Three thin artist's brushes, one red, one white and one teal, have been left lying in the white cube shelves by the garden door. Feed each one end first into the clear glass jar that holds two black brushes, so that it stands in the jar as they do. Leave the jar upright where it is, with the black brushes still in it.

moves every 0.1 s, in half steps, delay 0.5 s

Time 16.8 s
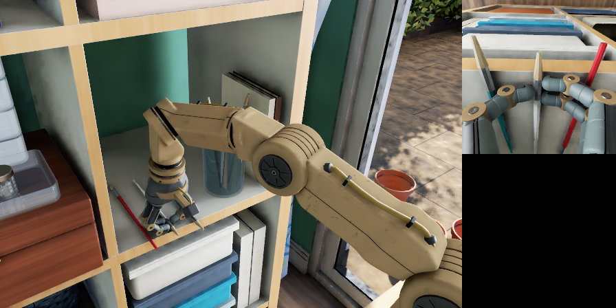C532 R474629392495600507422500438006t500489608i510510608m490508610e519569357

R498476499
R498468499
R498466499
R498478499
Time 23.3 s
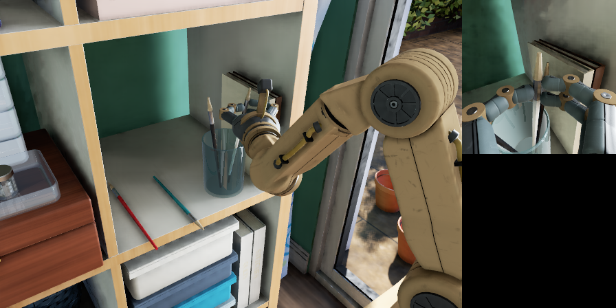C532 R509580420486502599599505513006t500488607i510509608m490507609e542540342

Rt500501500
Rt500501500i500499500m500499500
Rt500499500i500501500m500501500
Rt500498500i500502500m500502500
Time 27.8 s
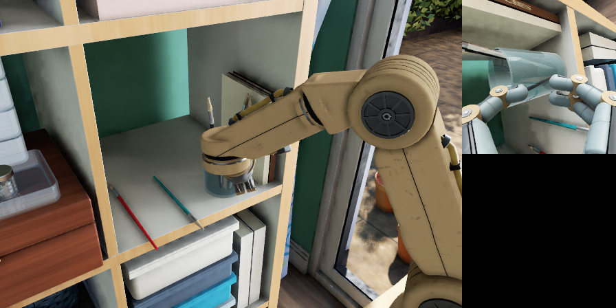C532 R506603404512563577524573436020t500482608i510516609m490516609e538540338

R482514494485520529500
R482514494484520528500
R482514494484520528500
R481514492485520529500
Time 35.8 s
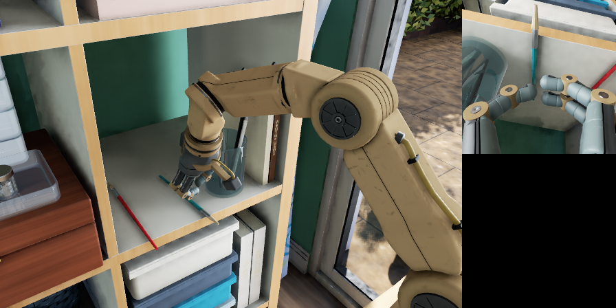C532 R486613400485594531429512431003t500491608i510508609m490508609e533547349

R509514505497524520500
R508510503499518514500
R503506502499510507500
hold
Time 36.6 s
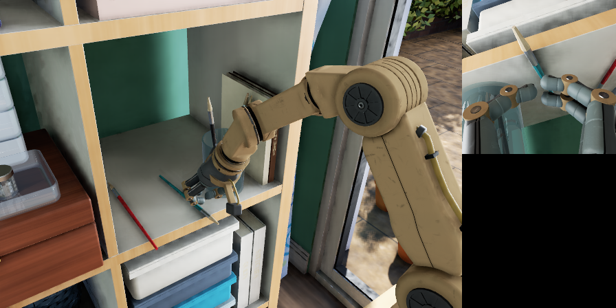C532 R490621402464588532411479459003t500491608i510508609m490508609e540544349

R493524502
R497514498
R493512492498502499500
R483508487498508499500t500497503
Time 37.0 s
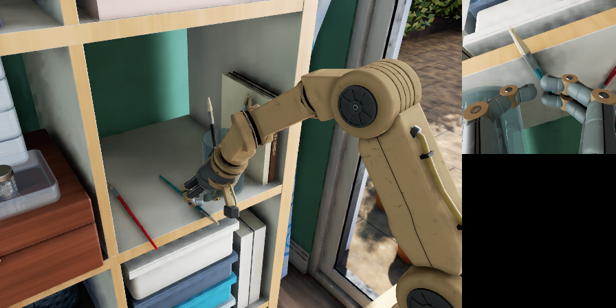C532 R488624403464587533411478460003t500491608i510508609m490508609e539545350

R473508479498512499500t500497504
R470508477500512500500t500496505i500498499
R469508478500512500500
R472508481500510500500t500496506
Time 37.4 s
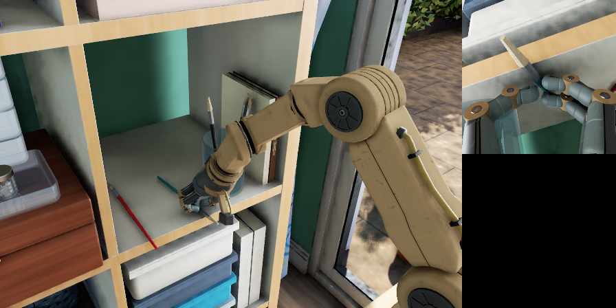C532 R487627404464587533411478461002t500493605i510510610m490508609e536548353

R478506486500508500500t500495506i500498499
R487500490
R492490497t500491506i500502499m500504500
R496474499t500486505i500508500m500508500
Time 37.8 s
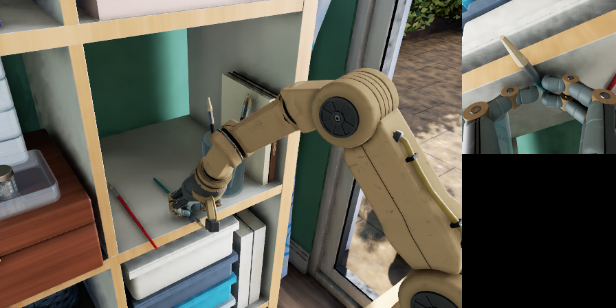C532 R482627400467587536408478468002t500492605i510509610m490508609e534548351

R497464500t500487503
R500476500t500497498
Rt500502496
R498498499t500504496
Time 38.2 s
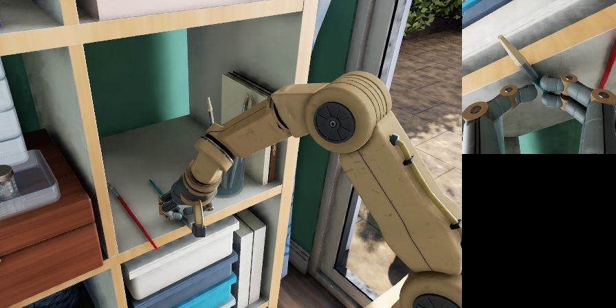C532 R479627398469587537406478473003t500491607i510508609m490508609e531548349

hold
R498502499500500497500
R500508497493492489500t500501500
R502514494487484485500
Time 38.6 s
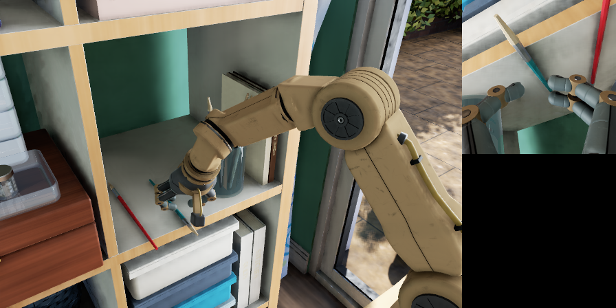C532 R479621398469587537406478473022t500479611i510515609m490516609e533546347

R502516494483482482500
R501516496483482482500
R499514494483482482500
R499514494485480481500
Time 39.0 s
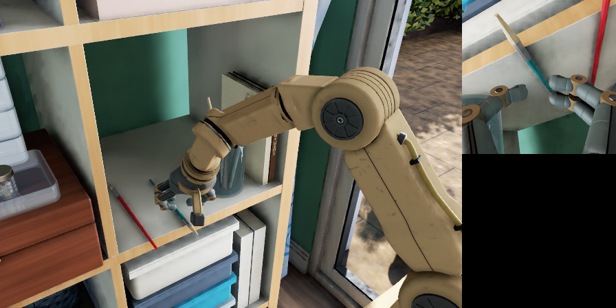C532 R479621398470588536406480472020t500482608i510516609m490516609e533546347

R500514497485480481500
R498514499483482482500
R498512499483482482500
R498510499486482482500
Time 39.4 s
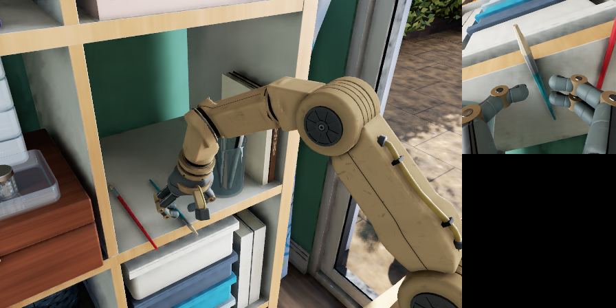C532 R480624397477595523408487463019t500483608i510516609m490516609e530551351

R498510499491490488500
R498510499
hold
hold
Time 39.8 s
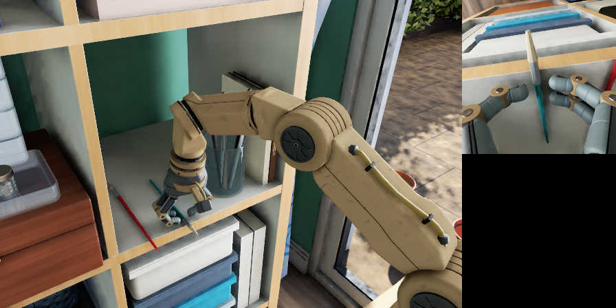C532 R480628396491599507414496449019t500483608i510516609m490516609e525560356

R498506499
Rt500502501i500498501m500497500
Rt500504501i500496501m500495500
hold
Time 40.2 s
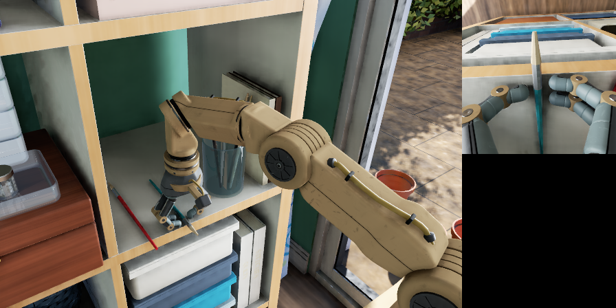C532 R480629396498600501417499444019t500483608i510516609m490516609e521569360

R497506500t500503501i500496501m500495501
Rt500503501i500496501m500495501
Ri500496501
Rt500503500i500495500m500495500
Rt500498500i500495500m500499500
Rt500499500i500500501
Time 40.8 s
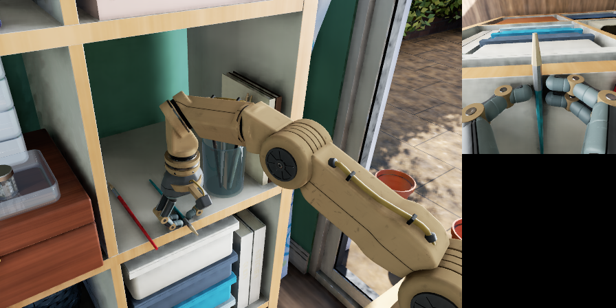C532 R480629395498600501417499444012t500487607i510513609m490512609e522569360

Rt500501499i500500499m500499499
R499504502i500501500
R499498502t500502500
R497490500
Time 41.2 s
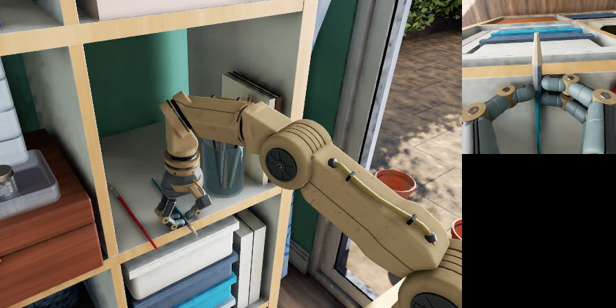C532 R480629395497600501417499444006t500489608i510509609m490508609e521569360

R498482499
R498476499
R498468499i500498500
R498466499
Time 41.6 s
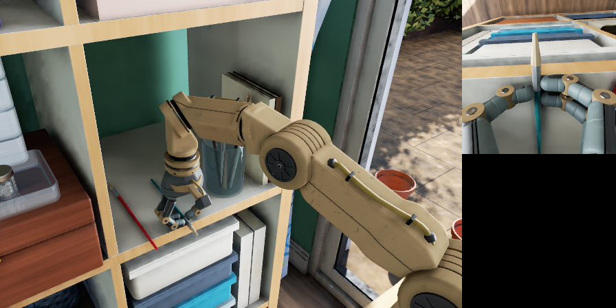C532 R480629396498600501417499444006t500488607i510509608m490508608e521569360

R498478499
R500492497
hold
hold
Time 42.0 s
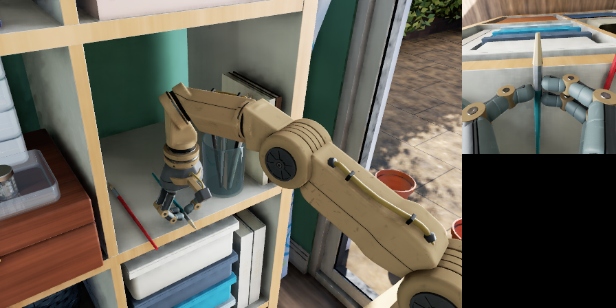C532 R480625396498600501417499444006t500489608i510509609m490508609e522569360

R500490500506494495500
R504480501513490490500
R507470501521486486500
R508462499526482482500
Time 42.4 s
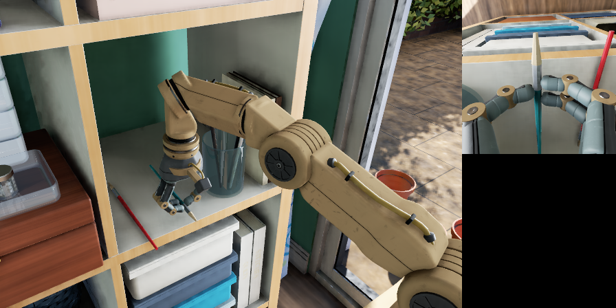C532 R480621396497600501417499444006t500489608i510509609m490508609e521569360

R508458499528480481500
R508458499526480480500
R510458500526480480500
R509458502526480480500
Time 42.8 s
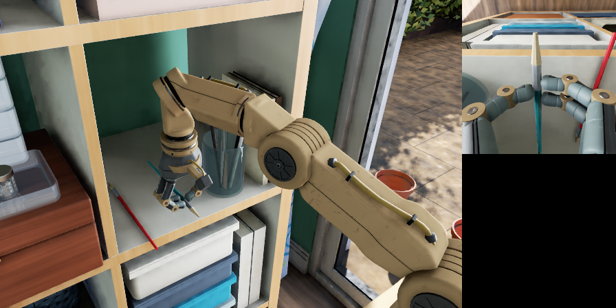C532 R481618396502600508420507440006t500489608i510508609m490508609e521568358

R507456501526482480500
R508454499526482480500
R510454500524482478500
R509454502524482478500
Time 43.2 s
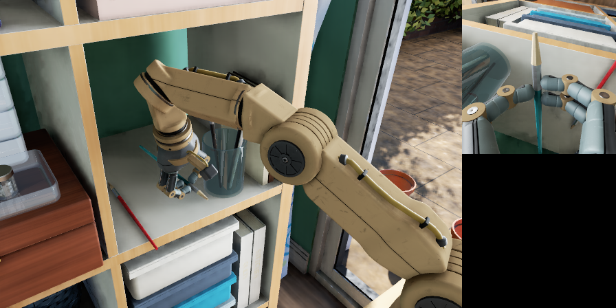C532 R484608397513595529433530433006t500489608i510508609m490508609e520561352

R508454503526482477500
R509452502526482477500
R509450502524482476500
R510450503524484476500
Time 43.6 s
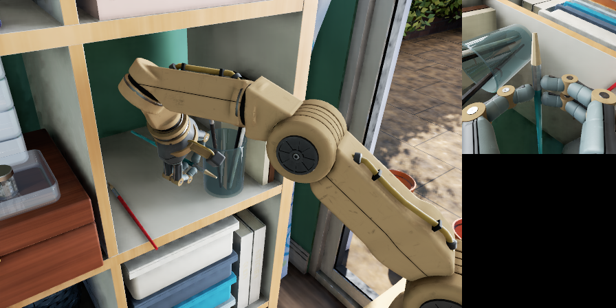C532 R486598398521584550449553432006t500489608i510508609m490508609e521556346

R509452505522484474500
R511450506524484473500
R511450509524486473500
R513452510522486472500
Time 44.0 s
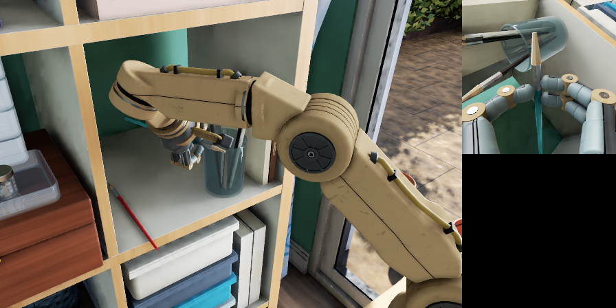C532 R488587399525569568469572438006t500489608i510508609m490508609e523552341

R514454511521486470500
R516456515521488470500i500498498m500499500
R518464519519490469500
R520470520517492468500
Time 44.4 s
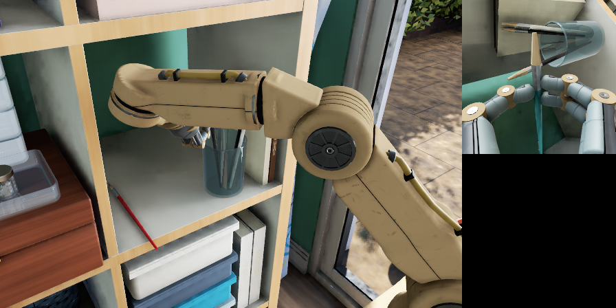C532 R491575400528550582492586450006t500489608i510508609m490508609e525548337

R520474523517492465500
R522478527517492465500
R522484530514492465500
R524488528513494467500
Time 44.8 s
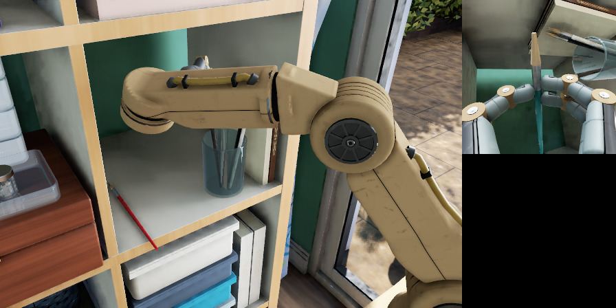C532 R494566403528533590513592463006t500489608i510508609m490508609e529545335

R523494526511494466500
R523500523510492465500
R525506517508492463500t500502499i500499500m500498499
R524508511508492463500
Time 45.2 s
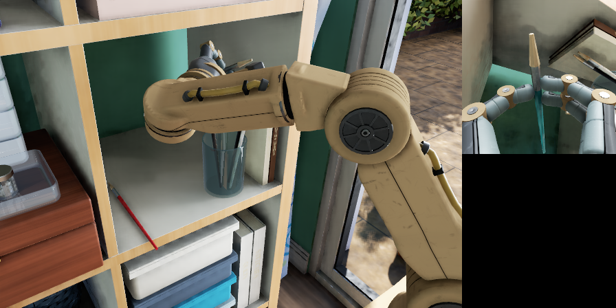C532 R499559408527514595539589476005t500489608i510508608m490508609e532543336

R525510507505492464500
R526514505503492464500
R526516502503492464500
R526516500504492465500
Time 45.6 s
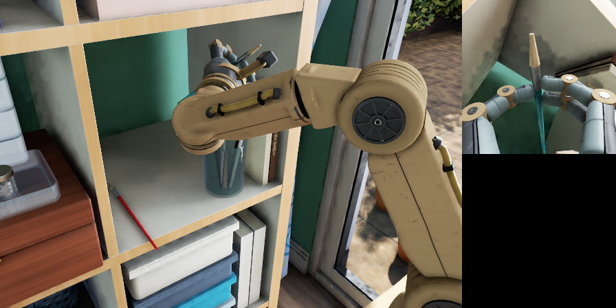C532 R504557415523498597562577487005t500489608i510508608m490508609e536541337

R521514499502492471500
R515512497502494478500
R505506496500498487500
hold
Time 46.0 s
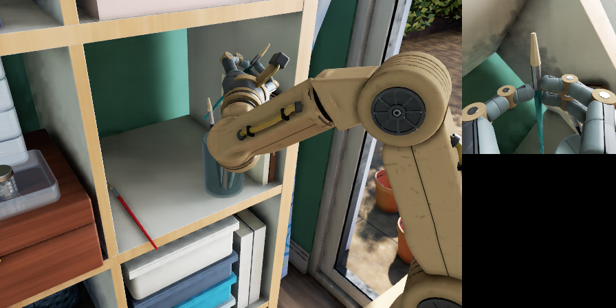C532 R511560417513487598584554496005t500489608i510508609m490508609e541539338

hold
hold
R498516499
R496532499
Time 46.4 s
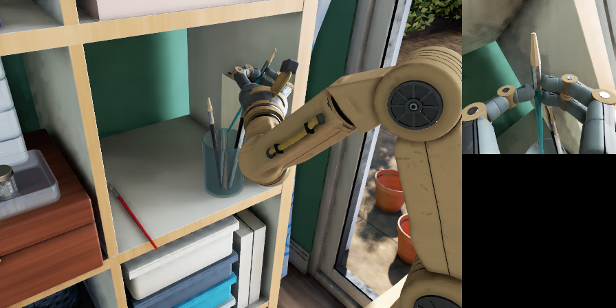C532 R515563417505483598593536502005t500489608i510508609m490508609e545537337

R490548503501500498500
R485562503
R484566505500500497500
R484566505
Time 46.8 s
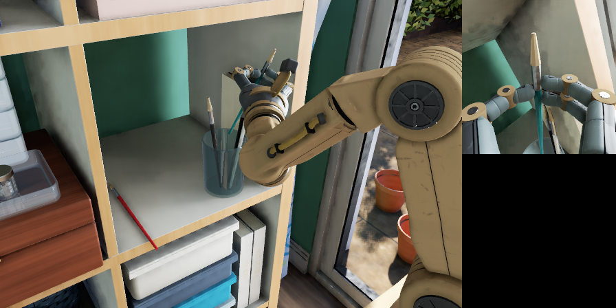C532 R515563417505484599593536501005t500489608i510508609m490508609e545537337

R485566503500498497500
R483564502
R486550502
R492532501
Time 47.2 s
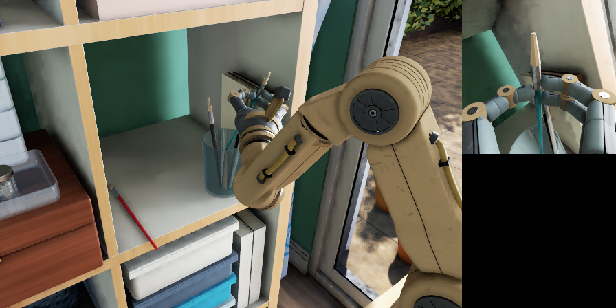C532 R513575417505483598594535502005t500489608i510508609m490508609e538541342

R496514499
hold
R498500499
hold
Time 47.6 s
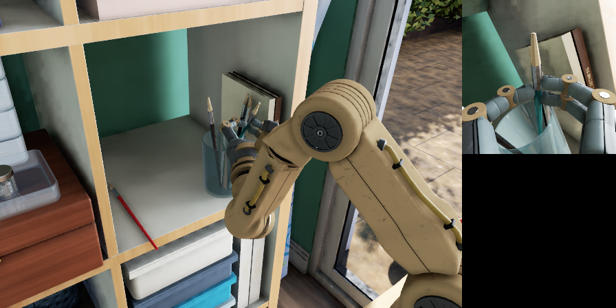C532 R511588418504482598594534502005t500489608i510508609m490508609e528550348

Ri500499500
Rt500501500m500499500
Rt500499500i500501500m500501500
Rt500498500i500501500m500502500
Rt500498500i500502500m500502500
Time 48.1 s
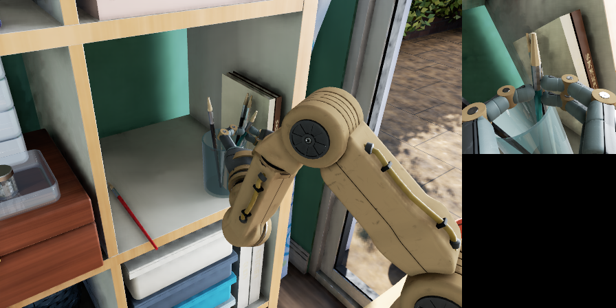C532 R510592418504483598594534502005t500489608i510508609m490508609e526553350

Rt500497500i500503500m500503500
Rt500495500i500506500m500507500
Rt500497500i500506500
Rt500498500
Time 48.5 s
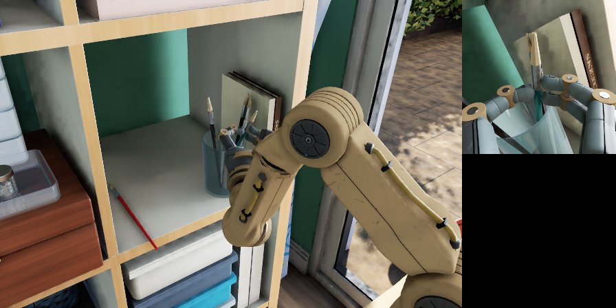C532 R510592418504483598594534502006t500488608i510509609m490508609e526553350

hold
hold
hold
R497500498
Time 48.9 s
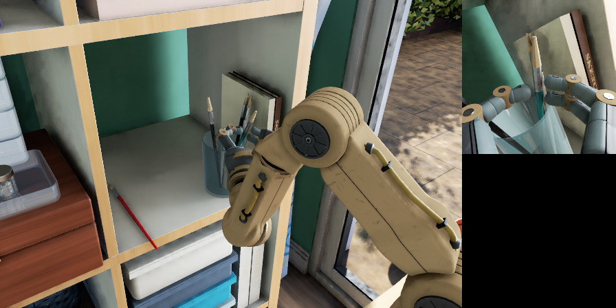C532 R510592418504483598594534502013t500485608i510512609m490512609e526553350

R497502485
R498504473
R499504479
hold
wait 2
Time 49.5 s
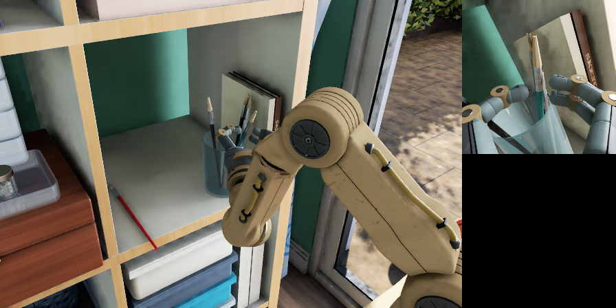C532 R509592418504483598594534502019t500483608i510516609m490516609e526553349

R496496495499504507500t500506500i500495500m500495500
R493494489497508518500
R492494484492510527500i500495500m500495500
R492498481491512531500t500503500i500495500m500495500
R489500481490514533500t500502500
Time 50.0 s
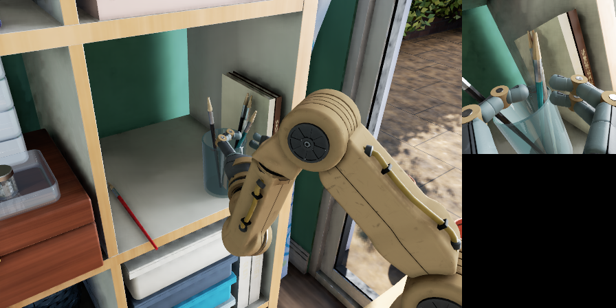C532 R509593414503483598594534503019t500483608i510516609m490517609e525553348

R487502485489512534500t500499499i500499499m500499499
R484506488489512534500t500502498i500497498m500497498
R483508489489512534500t500499500i500499500m500499500
R482510491487510533500t500502499i500498499m500497499
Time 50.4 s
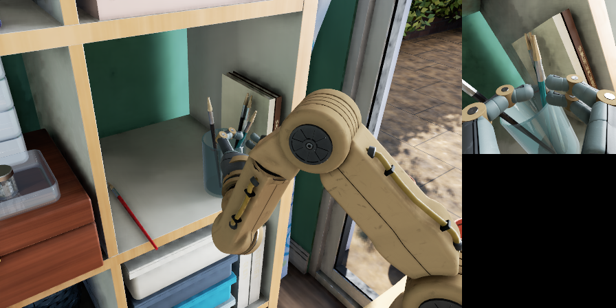C532 R509592412510487599589545497010t500488608i510512609m490512609e524552345

R481512492487510533500t500504498i500496498m500496498
R481514492487510533500t500501501i500501501m500500501
R481514492487510533500
R479514494487512533500
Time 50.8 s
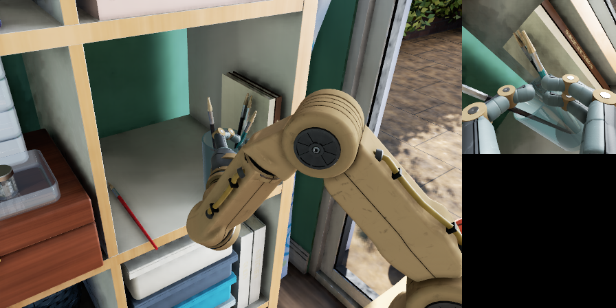C532 R507592409521498598576563485006t500489608i510509609m490509609e524551341

R478514496487512533500
R477514497486510535500m500501500
R477516497486510535500
R477516497487510533500
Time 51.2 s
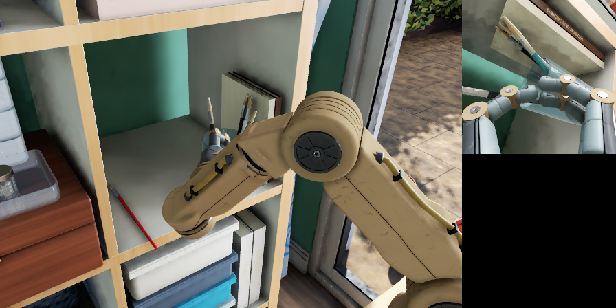C532 R503596407528516595553580471000t500492606i510506607m490506608e523551339

R477516497487510533500
R476516499487510533500
R474516498487512533500
R474516498486512535500
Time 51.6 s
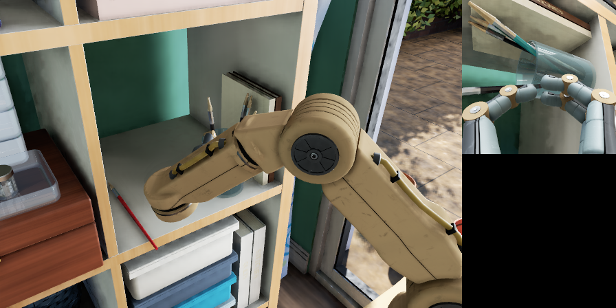C532 R498599406530533589528587459003t500491608i510508609m490508609e523551339

R473516499486510535500
R473514499487510533500
R471514498485512532500
R470516499485512532500
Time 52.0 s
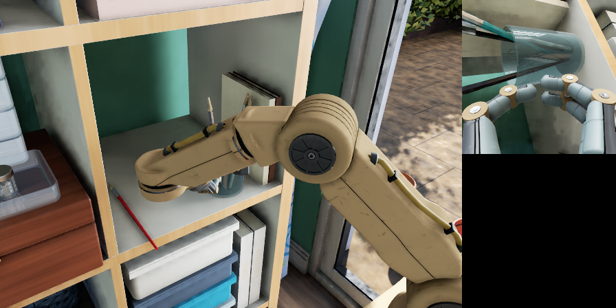C532 R493603405527549583502586449004t500491608i510508609m490508609e522552340

R470516499487512533500
R470514499484512533500
R467514500484512533500
R467514500485514532500
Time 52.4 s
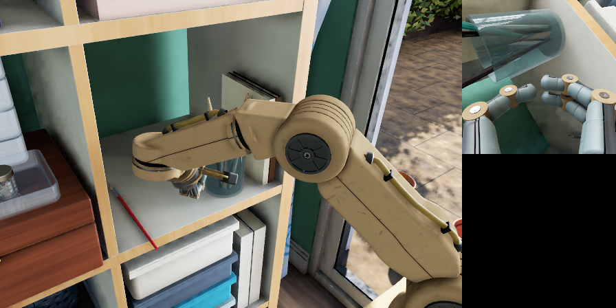C532 R488607405519564575475577441004t500491608i510508609m490508609e522553342

R467514500485514532500
R467512500485512532500
R467512500485514532500
R466514501485514532500
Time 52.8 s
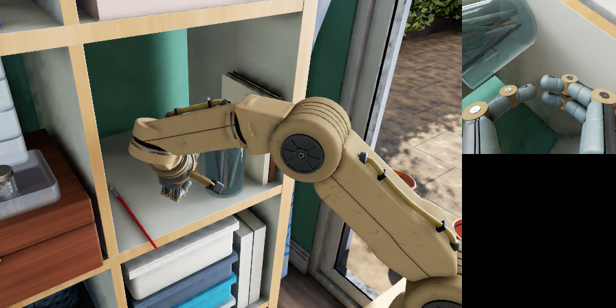C532 R481611404509575565452561437004t500491608i510509609m490508609e522554344

R465512503485514532500
R466512501484514533500
R464512500484514533500
R463510502484514531500
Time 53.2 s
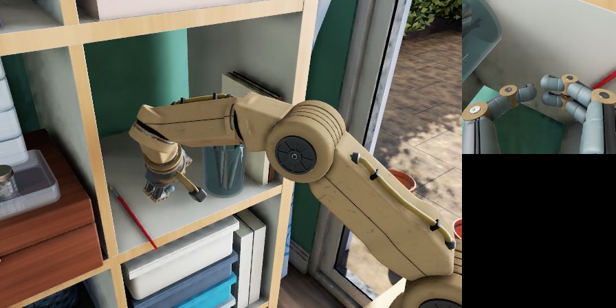C532 R473614404496583556433539437004t500491608i510509609m490508609e521557347

R463512502484514531500
R463512502484514531500
R466510501484514531500
R472508501488512526500
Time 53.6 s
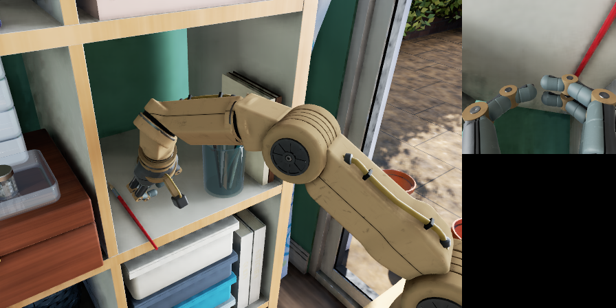C532 R466617404481586547419514442004t500491608i510509609m490508609e521559350

R479504501491510518500
R487502500495506509500
hold
hold
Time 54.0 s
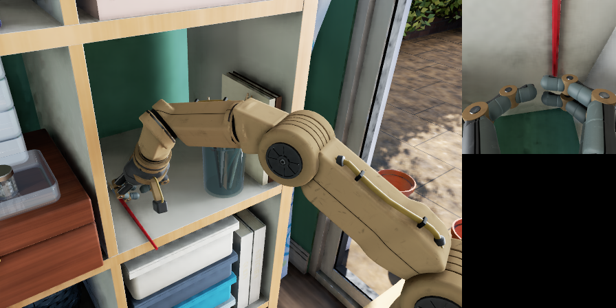C532 R458619405468586540414491451004t500491608i510509609m490508609e520563353

hold
hold
R494510505
R487520510499500502500
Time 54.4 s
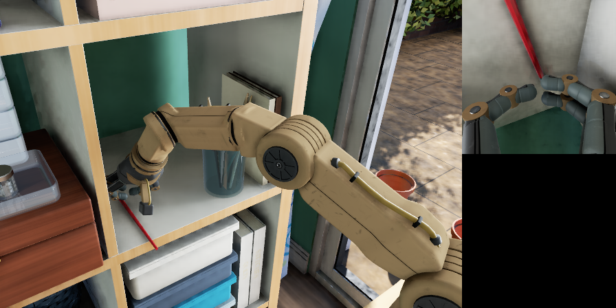C532 R453620405458583535413472460004t500491608i510509609m490508609e520565354

R484524511
R487524510500502500500
R492524507
R497522500
R501512496
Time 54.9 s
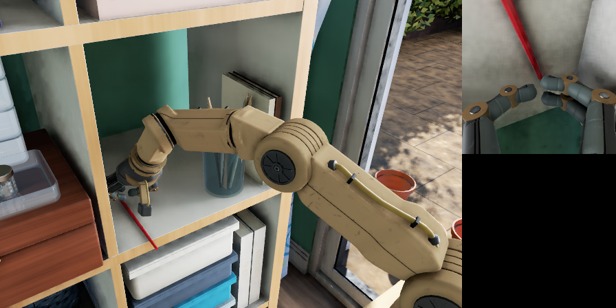C532 R452622406457583535413472460004t500491608i510509609m490508609e519566355

R504506488500502500500
R512506479498504499500
R518506471497508500500i500498500
R525506468497514500500t500499501i500498499
